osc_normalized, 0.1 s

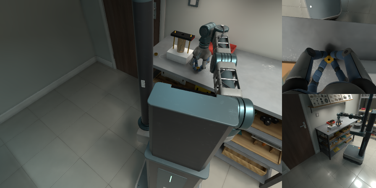R 490 -10 885, 0 0 -100, 84 55 0, 22, tips 0 -20 156, 19 0 156, 0 21 156, -21 0 156. Base. Camera -452 12 1564, 63 28 -73, 36 -93 -5

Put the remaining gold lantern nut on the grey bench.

[0.001, -0.001, -0.002, 0.000, 0.000, 0.000, 0.92, 0.000, -0.017, 0.007, 0.023, 0.000, 0.018, 0.000, 0.030, 0.018, -0.024, 0.000, 0.018, 0.000, 0.000, 0.000]
